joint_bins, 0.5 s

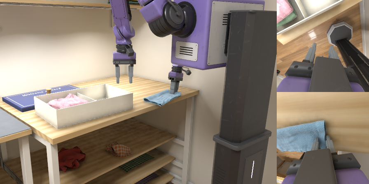R joints 107 15 11 82 0 -35 -10, 513 -232 16, -6 20 -98, 28 -94 -20, 24. L joints 160 28 2 144 -53 -36 33, 317 255 191, 0 0 -100, -47 -89 0, 45. Torso joints 833. Base. Camera -631 872 455, 78 -57 -27, -59 -81 1

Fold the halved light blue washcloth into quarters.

124 137 136 124 132 119 122 37 128 128 128 128 128 128 128 121 128 128 128 128
